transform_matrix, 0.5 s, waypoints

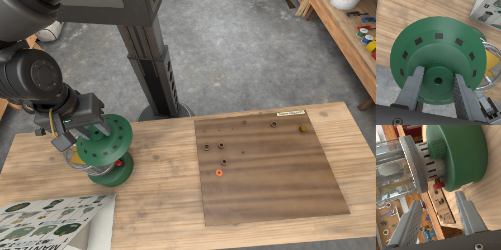R 452 -73 121, 35 88 -31, -12 -29 -95, 46. L 513 131 338, -1 0 -100, 36 -93 0, 39. Base. Camera 651 413 735, -43 -13 -89, -17 98 -6
right matrix: 0.929 -0.123 0.350 0.452 -0.371 -0.289 0.882 -0.073 -0.008 -0.949 -0.314 0.121; gripper: 0.046
left matrix: 0.934 0.358 -0.009 0.513 0.358 -0.934 0.000 0.131 -0.008 -0.003 -1.000 0.338; gripper: 0.039
base: 0.000 0.000 0.000

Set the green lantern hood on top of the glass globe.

right matrix: 0.929 -0.122 0.350 0.452 -0.371 -0.289 0.883 -0.074 -0.007 -0.949 -0.314 0.121
left matrix: 0.941 0.338 -0.002 0.534 0.338 -0.941 -0.001 0.036 -0.003 0.000 -1.000 0.338; gripper: 0.000
